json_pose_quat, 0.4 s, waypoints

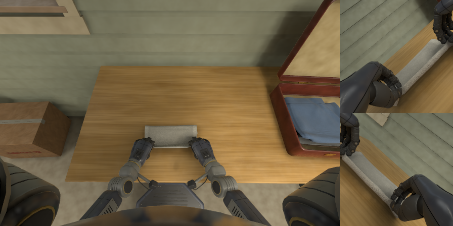R 333 -102 834, 45 16 -88, 82 31 47, 0, tips 17 44 122, 22 60 126, 4 57 125, -12 52 122, -28 54 109. L 329 95 834, 46 -15 -88, -84 27 -48, 0, tips 16 -45 122, 20 -59 126, 4 -54 124, -12 -51 122, -28 -53 109. Base. Head 1 60. Camera 97 1 1561, 50 1 -87, 2 -100 0
{"right": {"position": [0.333, -0.102, 0.834], "rotation": [0.141, 0.553, 0.797, 0.200], "gripper": 0.000, "thumb": [0.017, 0.044, 0.122], "index": [0.022, 0.060, 0.126], "middle": [0.004, 0.057, 0.125], "ring": [-0.012, 0.052, 0.122], "little": [-0.028, 0.054, 0.109]}, "left": {"position": [0.329, 0.095, 0.834], "rotation": [0.145, -0.570, 0.784, -0.200], "gripper": 0.000, "thumb": [0.016, -0.045, 0.122], "index": [0.020, -0.059, 0.126], "middle": [0.004, -0.054, 0.124], "ring": [-0.012, -0.051, 0.122], "little": [-0.028, -0.053, 0.109]}, "base": [0.000, 0.000, 0.000], "head": [0.018, 1.048]}

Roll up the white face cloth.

{"right": {"position": [0.331, -0.102, 0.826], "rotation": [0.147, 0.548, 0.798, 0.206], "thumb": [0.018, 0.065, 0.111], "index": [0.020, 0.042, 0.119], "middle": [0.004, 0.050, 0.122]}, "left": {"position": [0.327, 0.096, 0.826], "rotation": [0.147, -0.568, 0.784, -0.205], "thumb": [0.018, -0.065, 0.112], "index": [0.020, -0.041, 0.118], "middle": [0.004, -0.049, 0.121]}, "head": [0.020, 1.046]}
